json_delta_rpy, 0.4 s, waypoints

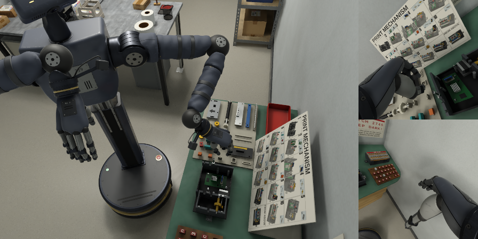R 434 73 476, 0 0 -100, 100 0 0, 96, tips 15 -12 123, 21 106 124, 4 106 125, -13 107 122, -28 104 102. L 389 490 133, 8 11 -99, -42 -90 -13, 11, tips 15 -29 124, 15 -65 126, 7 -44 74, -10 -40 66, -21 -39 59. Base. Camera 861 269 1020, -61 8 -79, 22 97 -8

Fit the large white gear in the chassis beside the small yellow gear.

{"right": {"position": {"x": 0.4, "y": -0.2, "z": -0.1}, "thumb": {"thumb_x": 0.0, "thumb_y": 0.1, "thumb_z": 0.0}}, "left": {"position": {"x": -124.3, "y": 52.4, "z": -66.3}, "rotation": {"roll": -12.0, "pitch": 7.0, "yaw": -2.4}, "thumb": {"thumb_x": -0.1, "thumb_y": -0.1, "thumb_z": 0.0}, "index": {"index_x": 0.5, "index_y": -0.6, "index_z": 0.0}, "middle": {"middle_x": 0.0, "middle_y": 0.0, "middle_z": 0.2}, "ring": {"ring_x": -0.1, "ring_y": -0.2, "ring_z": -0.2}, "little": {"little_x": 0.2, "little_y": 0.1, "little_z": -0.1}}}
